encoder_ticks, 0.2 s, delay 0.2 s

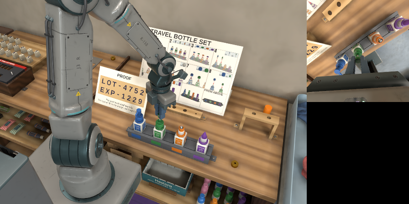R joints -20 13 -42 137 15 34 -4, 367 -105 150, 0 0 -100, -50 -87 0, 14. Torso joints 527. Base. Camera -251 -364 832, 66 31 -68, 42 -91 0
1824,2191,1573,3608,2218,2438,2003,14,527,0,0,2048

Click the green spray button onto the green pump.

1828,2198,1579,3608,2227,2433,1997,9,527,0,0,2048
